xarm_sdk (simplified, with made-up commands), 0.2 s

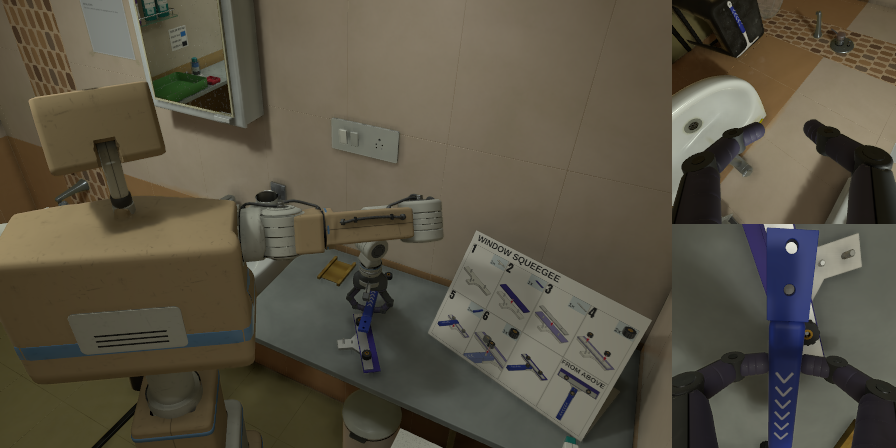R 218 -500 59, 0 -1 -100, 34 94 -1, 20, tips 0 -18 129, 0 19 130. L 452 286 271, 86 9 -51, 42 46 78, 35, tips 0 26 146, 0 -26 146. Base. Camera -799 -300 1076, 82 -9 -57, -11 -99 -1
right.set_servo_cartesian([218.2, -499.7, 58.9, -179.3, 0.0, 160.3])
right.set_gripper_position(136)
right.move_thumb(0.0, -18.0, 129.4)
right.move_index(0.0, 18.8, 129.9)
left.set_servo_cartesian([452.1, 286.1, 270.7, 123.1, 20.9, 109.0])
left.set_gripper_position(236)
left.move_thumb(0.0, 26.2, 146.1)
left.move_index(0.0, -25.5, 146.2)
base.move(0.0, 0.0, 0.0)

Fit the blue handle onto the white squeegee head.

right.set_servo_cartesian([200.7, -449.8, 54.2, -179.6, -0.3, 167.1])
right.set_gripper_position(38)
right.move_thumb(0.0, 0.0, 118.5)
right.move_index(0.0, -10.0, 110.5)
left.set_servo_cartesian([451.8, 285.9, 270.8, 123.2, 21.0, 109.0])
left.move_thumb(0.0, 26.4, 146.2)
left.move_index(0.0, -25.8, 146.2)
